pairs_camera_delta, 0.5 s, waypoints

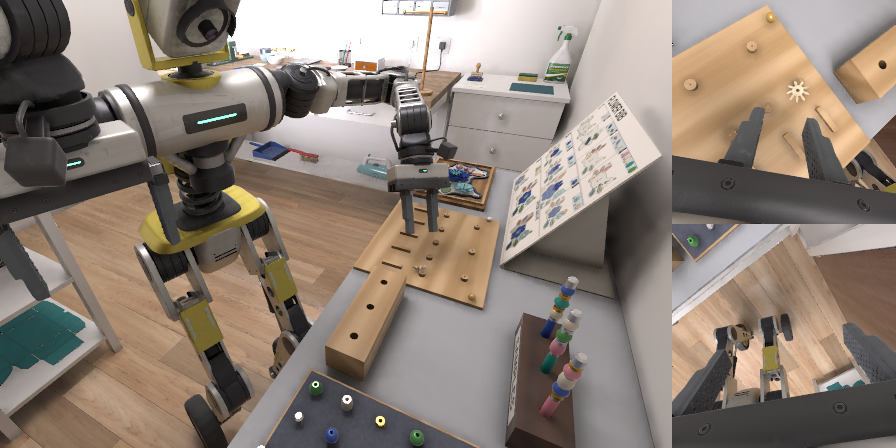R -226 32 349, 0 83 55, -73 38 -57, 110. L 168 6 685, 7 100 -1, -97 7 -24, 39. Base. Camera 457, 0 -83 -56

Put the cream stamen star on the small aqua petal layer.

R: position x=+0 y=+0 z=+0 | L: position x=-8 y=+41 z=-18 rotation rx=-2.7 ry=-0.5 rz=-0.3 | base forward=+0 left=+0 turn_left=+0.0
